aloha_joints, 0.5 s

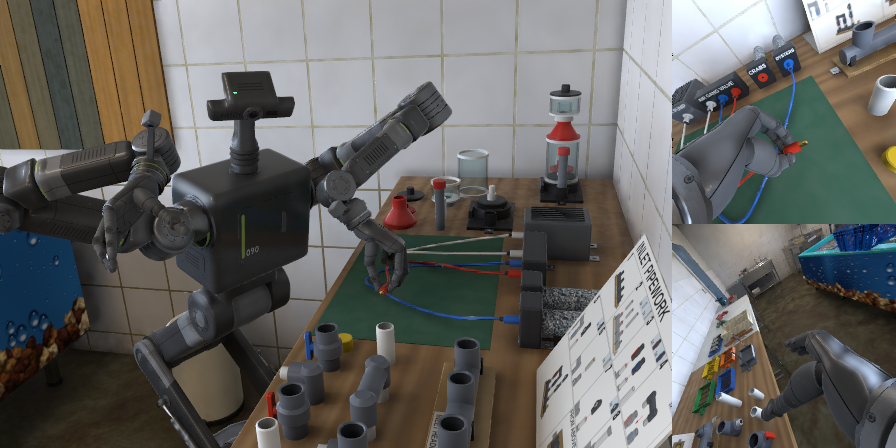R joints 37 117 20 139 -103 102 -19, 365 -414 305, 87 -10 -49, -16 -99 -7, 96, tips 15 -12 123, 21 106 124, 4 106 125, -13 107 122, -28 104 102. L joints 138 22 -110 130 -98 86 -35, 416 61 64, 11 -18 -98, -81 -59 2, 9, tips 15 -33 124, 24 -57 126, 5 -56 126, -10 -43 56, -22 -42 51. Torso joints 170. Base. Camera 1259 -855 669, -68 64 -35, 70 71 -7
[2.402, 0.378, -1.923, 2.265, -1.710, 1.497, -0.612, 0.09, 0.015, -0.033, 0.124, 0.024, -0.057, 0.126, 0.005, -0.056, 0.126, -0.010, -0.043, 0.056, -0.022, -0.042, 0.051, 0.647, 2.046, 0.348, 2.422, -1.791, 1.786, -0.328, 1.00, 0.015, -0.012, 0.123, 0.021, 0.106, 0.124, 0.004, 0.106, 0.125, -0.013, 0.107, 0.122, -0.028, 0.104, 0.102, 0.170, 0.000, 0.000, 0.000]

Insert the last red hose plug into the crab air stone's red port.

[2.381, 0.459, -1.945, 2.141, -1.611, 1.541, -0.455, 0.00, 0.017, -0.053, 0.117, 0.022, -0.046, 0.122, 0.005, -0.047, 0.121, -0.011, -0.044, 0.055, -0.022, -0.042, 0.051, 0.647, 2.046, 0.349, 2.421, -1.790, 1.786, -0.328, 1.00, 0.015, -0.012, 0.123, 0.021, 0.106, 0.124, 0.004, 0.106, 0.125, -0.013, 0.107, 0.122, -0.028, 0.104, 0.102, 0.170, 0.000, 0.000, 0.000]
